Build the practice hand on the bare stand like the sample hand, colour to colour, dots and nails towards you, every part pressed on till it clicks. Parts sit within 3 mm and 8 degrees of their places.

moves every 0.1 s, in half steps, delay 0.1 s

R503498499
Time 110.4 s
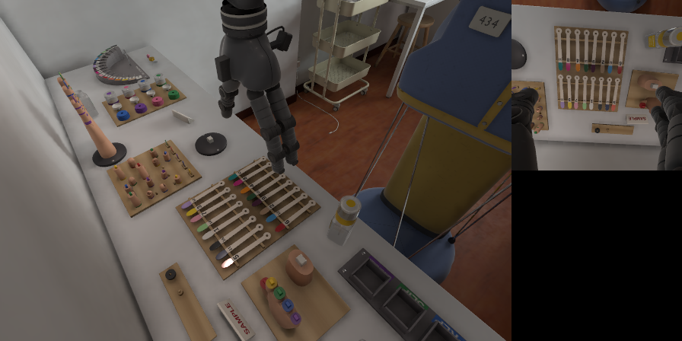C549 R496582343500600500560500420152t500408677i515590678m485590678e489465448

B500497499
B501488495
B501476490
R499498506 B501466487
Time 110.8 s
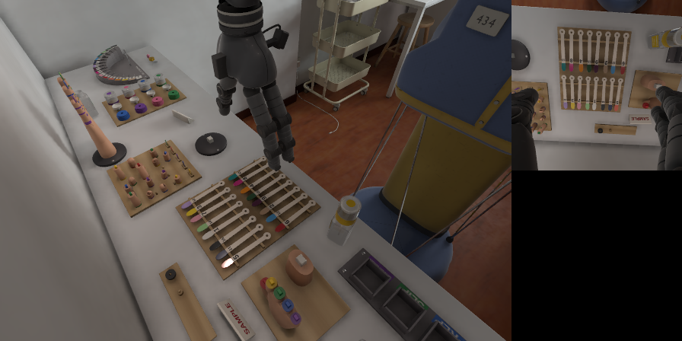C549 R494582346500600500559500419152t500408677i515590678m485590678e488465450

B501460485
B501458483
B501458483
B502463485
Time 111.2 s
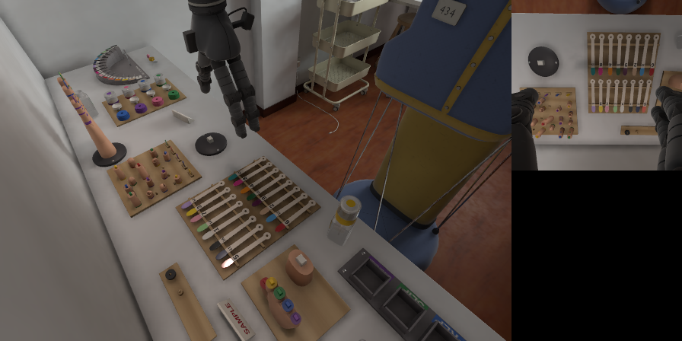C549 R480582370500600499555499417152t500408677i515590678m485590678e480465472

B501471488
B501482492
hold
hold
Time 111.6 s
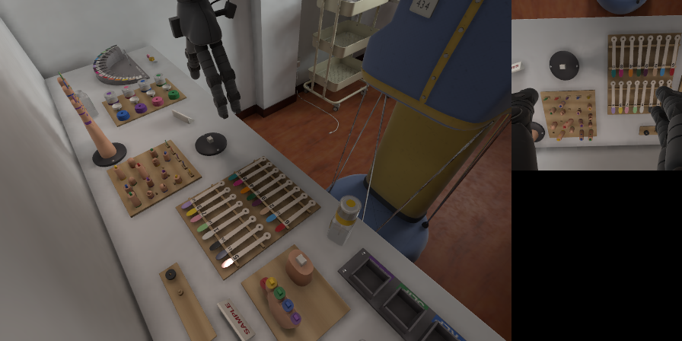C549 R472582383500600499553499415152t500408677i515590678m485590678e475465487

hold
hold
hold
hold
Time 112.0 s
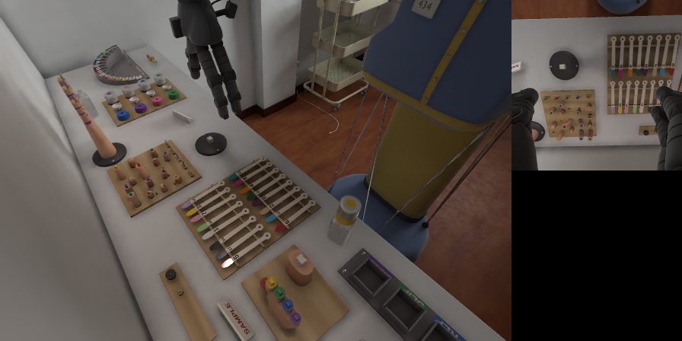C549 R472582382500600500553500415152t500408677i515590678m485590678e474465487

hold
hold
R510492487t500506500i500494500m500494500
R515490474t500512500i500488500m500488500
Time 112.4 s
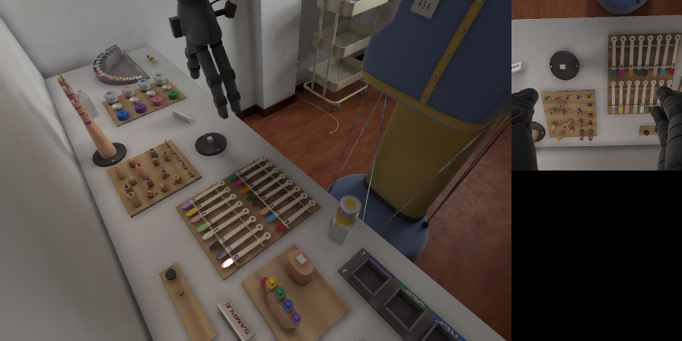C549 R472582382500600500553500415152t500408677i515590678m485590678e474465487

R525498450500498500500t500511500i500489500m500489500
R535508428t500509499i500490499m500490499e494500427
R544518412500498500500t500507499i500490499m500490499e495502409
R547522407t500506500i500489500m500489500e495508405
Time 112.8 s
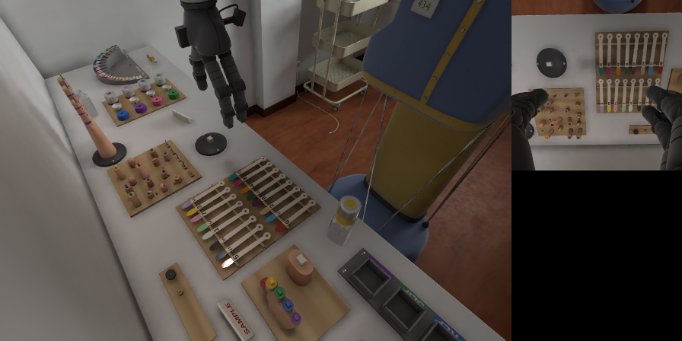C549 R478583370500600500554500416129t500423677i515575678m485575678e474464476

R547526407500498500500t500506500i500488500m500488500e496514403
R546528409499498502500t500507500i500488500m500488500e499518402
R547530407t500508500i500488500m500488500e502522404
R547530407498498499500t500508500i500488500m500488500e505524404
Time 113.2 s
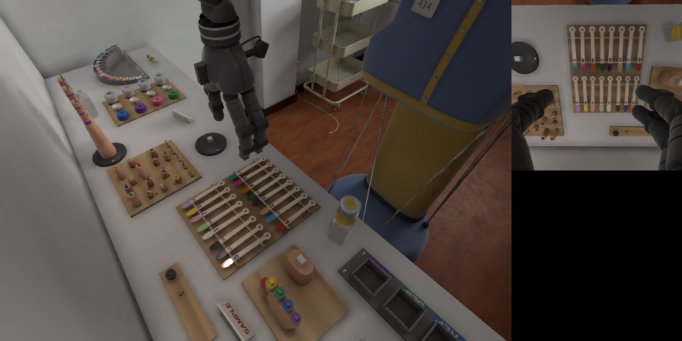C549 R488589349500600500555501416106t500431677i515560678m485560678e475465454

R547532407t500509500i500488500m500488500e508526403
R546534409499498502500t500509500i500495500m500495500
R545536410499498502500t500509500i500495500m500495500
R545536410497498501500t500509500i500496500m500496500e518532409
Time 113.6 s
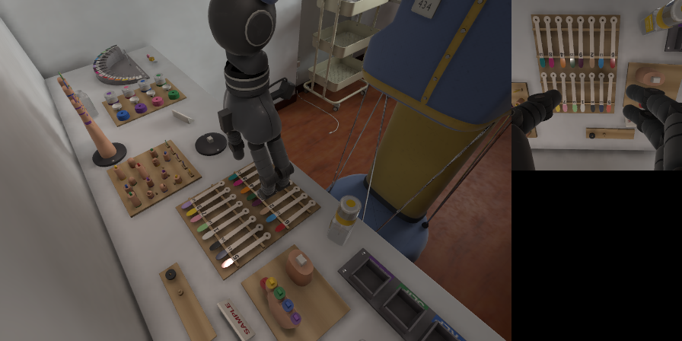C549 R498597329500600501556501417084t500442677i515549678m485549678e478470431

R545538410497498501500t500510500
R544538412t500503500i500497500m500497500
R540542419498498499500t500514498i500487498m500487498
R534540430t500503500i500498500m500498500e523536428
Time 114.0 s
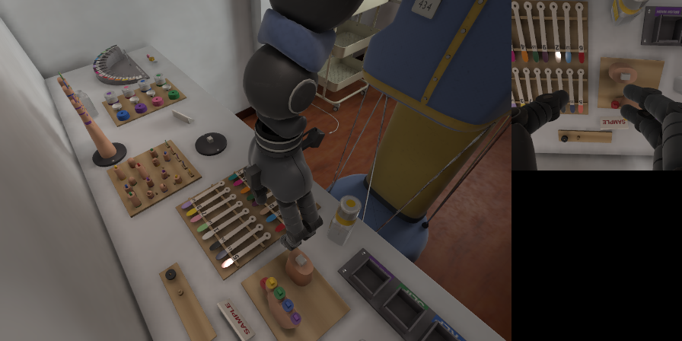C549 R507606310500600501557501418071t500451677i515544678m485544678e483477410

R525534452499498502500i500503500m500503500
R515522474i500506501m500506501
R508512491497498501500
R502502497
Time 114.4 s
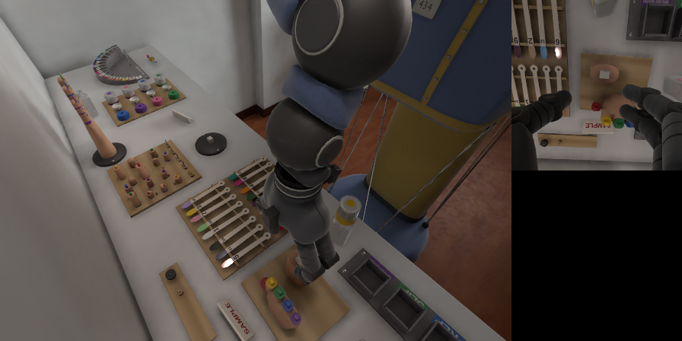C549 R511613301500600501558501418067t500454677i515544678m485544678e488483398

hold
hold
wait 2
R504496500
hold
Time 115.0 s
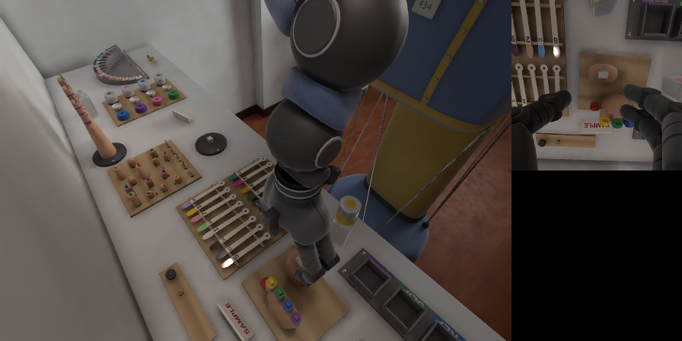C549 R511613300500600500558500419068t500454677i515544678m485544678e487483398

hold
hold
R512502503
R520504505500502500500
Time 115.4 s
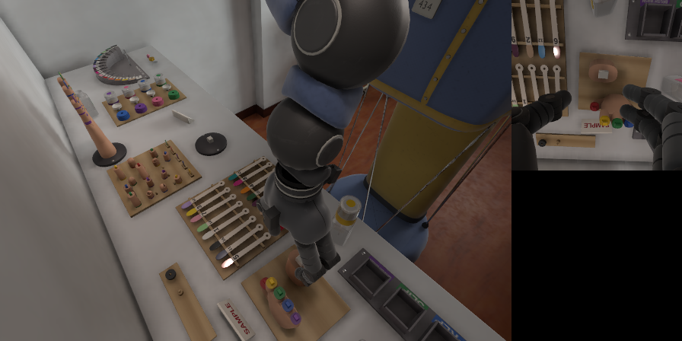C549 R512613300500600500558500419068t500454677i515544678m485544678e487483398

R528506504
R528508504502502501500
R521518503
R513526501
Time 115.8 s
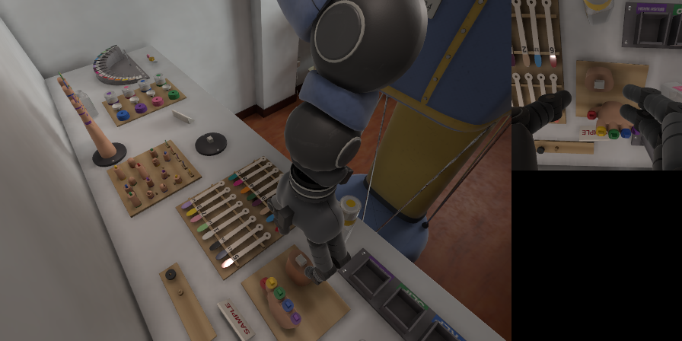C549 R517615302499600500557501418068t500454677i515544678m485544678e488484397

R507536500
R504542500e494528490
R503542499e494528490
R503540499e494530490
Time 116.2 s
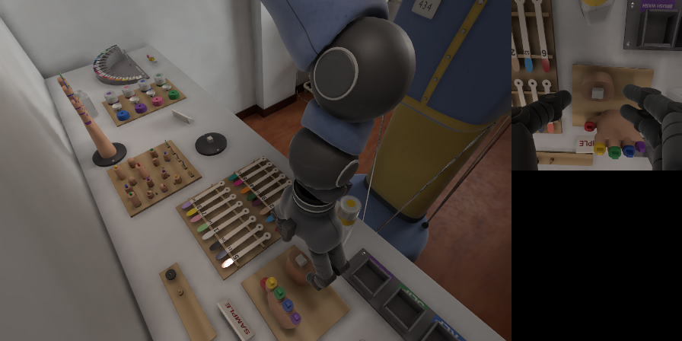C549 R518624302500600501557501418068t500454677i515544678m485544678e487489395

R503540499e494530490
R502536501
R502526501
R503516499
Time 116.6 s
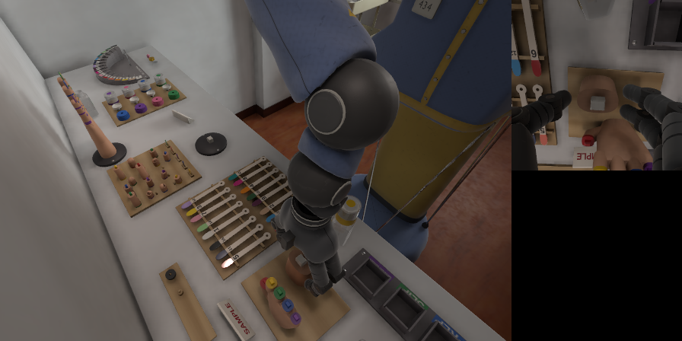C549 R518632302500600501557501418068t500454677i515544678m485544678e486495393

R503506499
hold
hold
Rt500504500i500496500m500496500
Rt500505500i500495500m500495500
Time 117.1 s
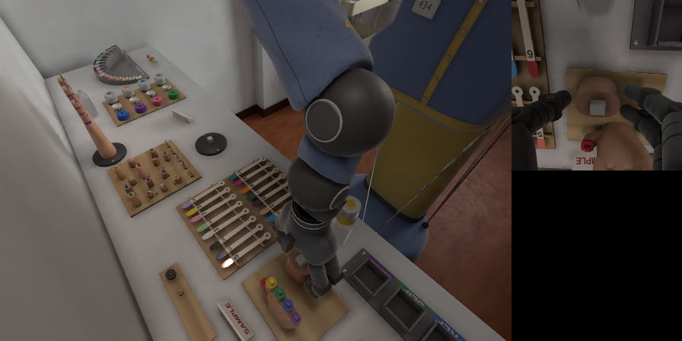C549 R518634302500600501557501418067t500454677i515544678m485544678e486497392

Rt500505500i500495500m500495500
Rt500505500i500495500m500495500
Rt500505500i500495500m500495500
Rt500505500i500495500m500495500
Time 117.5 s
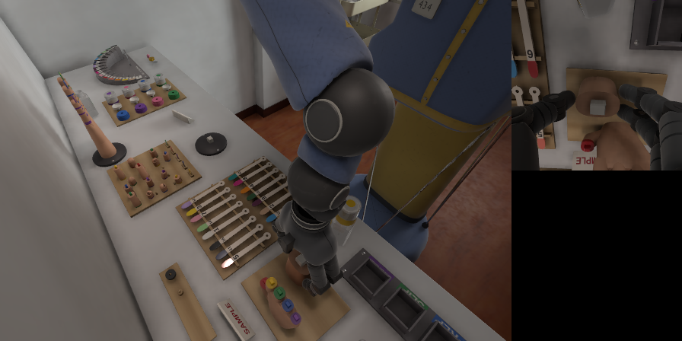C549 R518634302500600501557501418055t500460677i515538678m485538678e486497392

Rt500505500i500495500m500495500
Rt500501500i500499500m500499500
Rt500513497i500491498m500490498
Rt500526491i500481494m500481494
R503496499t500535486i500473491m500473491
R503486499t500533487i500474492
R502476501t500533487i500473492m500472491
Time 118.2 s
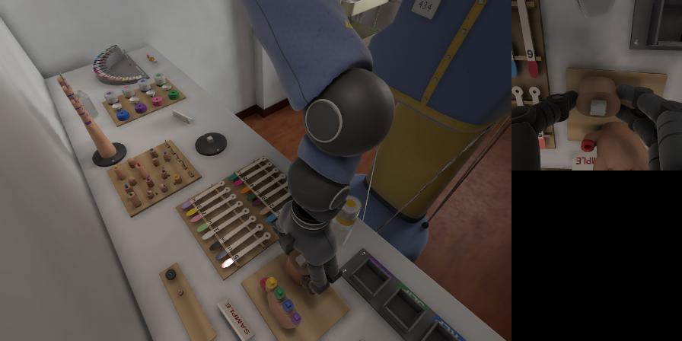C549 R518634302500600501557501418047t500465676i515534678m485535678e486497392

R497470510
R489470523
R475472548e476478549
R462476570e467474569
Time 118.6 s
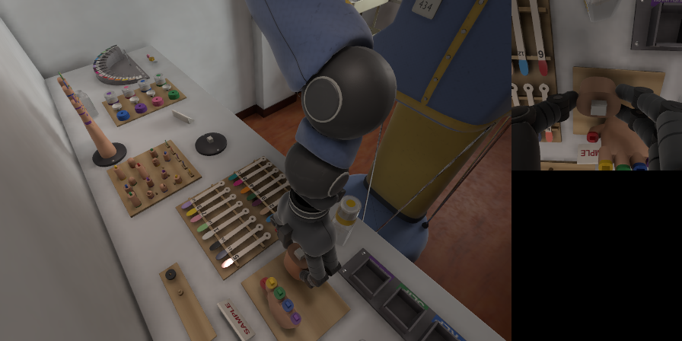C549 R516628304499600500557501418047t500465676i515534678m485535678e484493396

R455480585e460480581
R451482592501498498500e459482590
R450484591e463484592
R450488594e466490591
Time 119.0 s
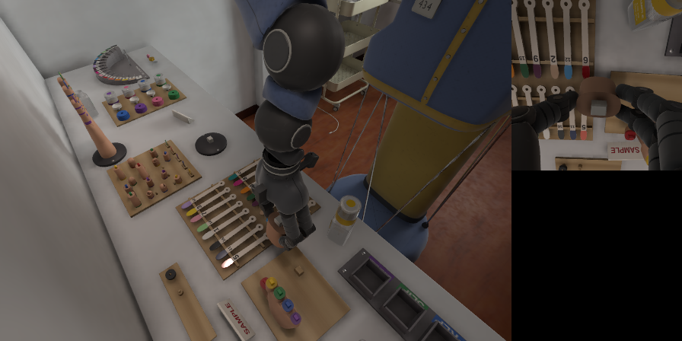C549 R506624322500600500557500418047t500465676i515534678m485535678e476487414

R449490595e467492592
R449490593e472492592
R450490591502498501500e476492593
R451492592e480496595
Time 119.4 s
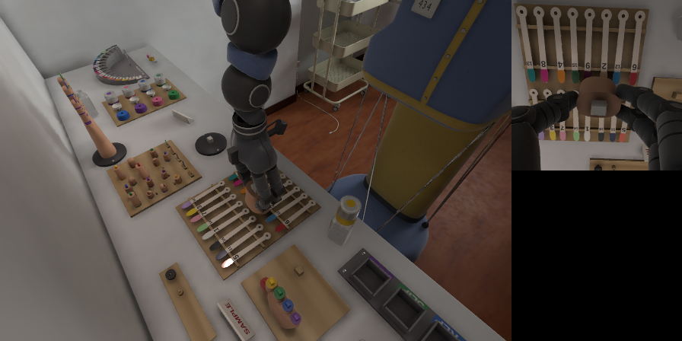C549 R494622343500600500558500418047t500465676i515534678m485535678e469484435

R450492594e482496598
R450494594e485498598
R450496591e490500593
R449498593e492504597
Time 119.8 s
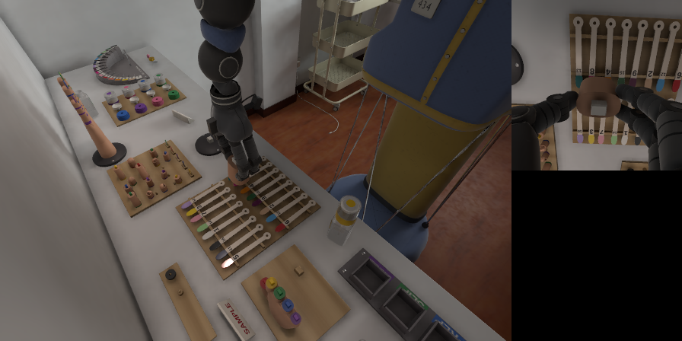C549 R482622363500600500559500419047t500465676i515534678m485535678e465483457

R449498593500498500500e496506599
R450500594e496514602
R451500592e492542606
R451504592e492554609
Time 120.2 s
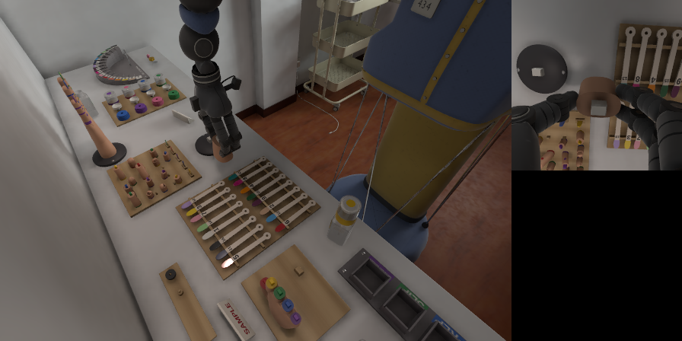C549 R470622384500600499559499420046t500465676i515534678m485535678e464484480

R453508586502500501500e494564603
R459512575e497556584
R472516553502498501500
R486516529
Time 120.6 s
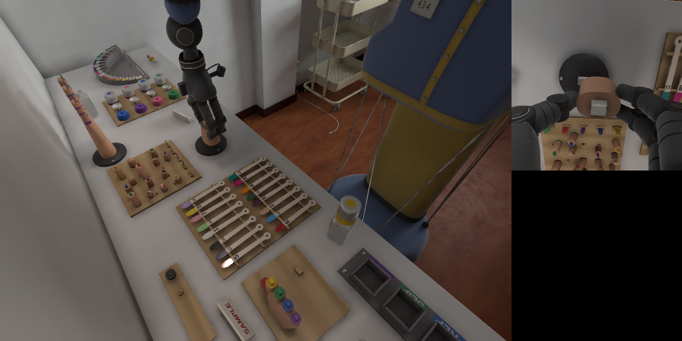C549 R460624403501600500560499420046t500465676i515534678m485535678e463496502

R497510510
hold
R503496499
hold
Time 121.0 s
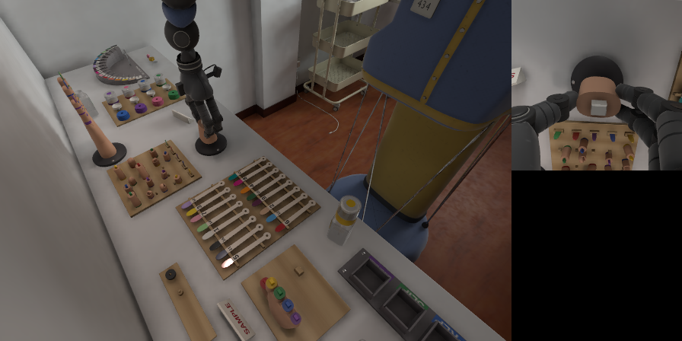C549 R457627407500600500560500420046t500465676i515534678m485535678e463498506

hold
R505498503499500502500
R506502506
R506502506497500501500
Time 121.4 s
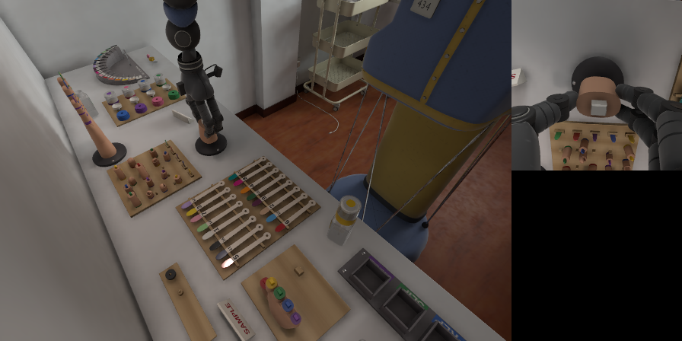C549 R458628408500600500560500420046t500465676i515534678m485535678e463498506

R503502502
R503502502
R503502499
R503504499
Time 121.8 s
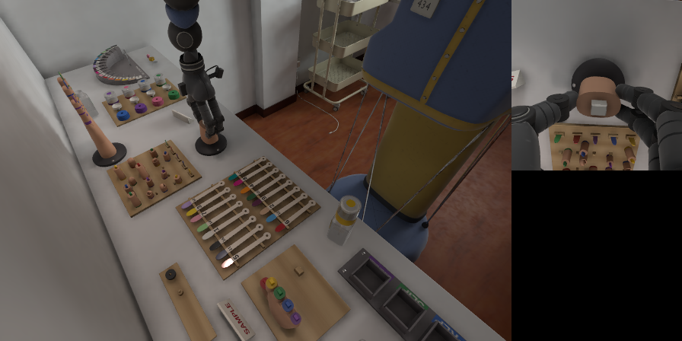C549 R458629408499600499560499420046t500465676i515534678m485535678e463500508

R503506499
R503504499
hold
hold
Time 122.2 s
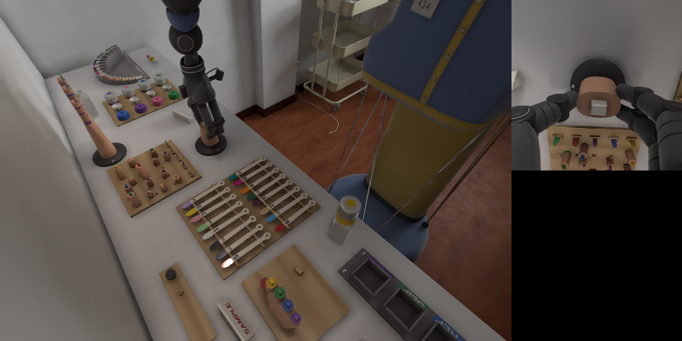C549 R458630408500600499560499420046t500465676i515534678m485535678e462501508

hold
R503504499t500534487i500472491m500471490
R502510501
R502516501
R503518499
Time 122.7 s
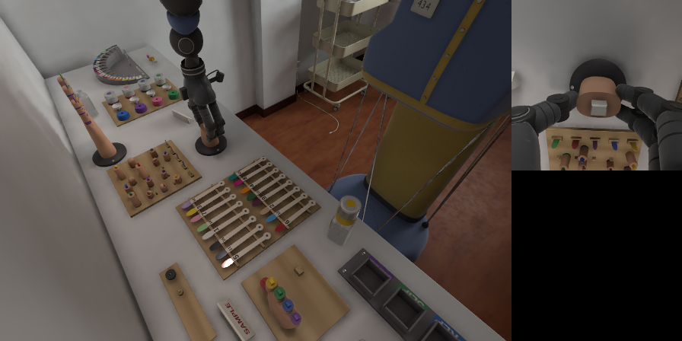C549 R458632408500600499560499420046t500466676i515534678m485535678e462502507

R503526499e495512493
R502532501
R502530501
Rt500535487m500472492
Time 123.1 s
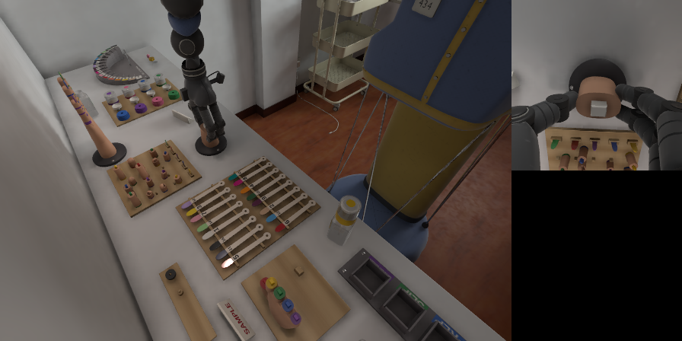C549 R458633408499600499560499420046t500465675i515534677m485535677e462501507

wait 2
R502520501
R502510501
R502500501
R502494501
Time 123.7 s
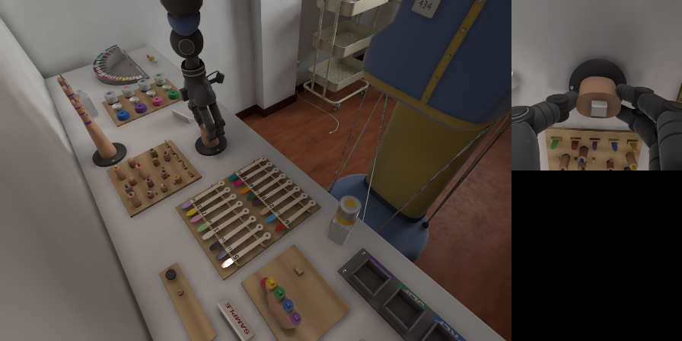C549 R458633408500600499560499420046t500466675i515534677m485535677e462502507

R503492499
R503492499
hold
hold
